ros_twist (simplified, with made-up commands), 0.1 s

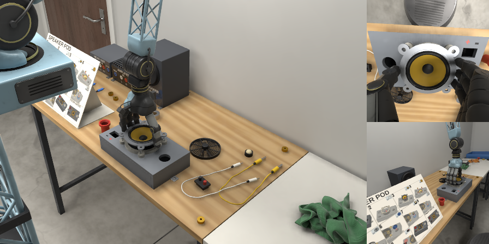R 452 36 120, -1 0 -100, -10 100 0, 135, tips 0 -80 177, 30 72 179, 0 78 178, -30 73 179. Base. Camera -166 -977 996, 51 64 -58, 78 -62 0

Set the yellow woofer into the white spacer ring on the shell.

twist: {linear: {x: 0.000, y: 0.000, z: 0.000}, angular: {x: 0.00, y: 0.00, z: 0.00}}
gripper: {position: 0.120}
thumb: {thumb_x: 0.000, thumb_y: 0.000, thumb_z: 0.000}
index: {index_x: 0.000, index_y: 0.000, index_z: 0.000}
middle: {middle_x: 0.000, middle_y: 0.000, middle_z: 0.000}
ring: {ring_x: 0.000, ring_y: 0.000, ring_z: 0.000}
cmd_vel: {linear: {x: 0.000, y: 0.000}, angular: {z: 0.00}}
